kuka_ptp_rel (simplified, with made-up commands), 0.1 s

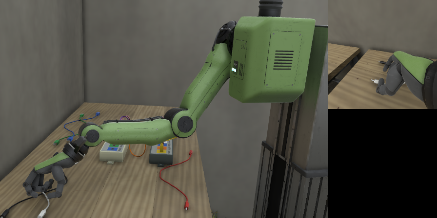R joints 32 -14 60 -47 30, 687 33 45, 16 50 -85, 96 -28 1, 14, tips 17 27 107, 17 67 108, 6 44 75, -10 40 66. Torso joints 776. Base. Camera 562 884 543, -23 -94 -27, -97 22 4

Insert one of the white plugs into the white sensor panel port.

PTP_REL {A1 0.47, A2 -0.10, A3 -1.08, A4 0.20, A5 -0.12}
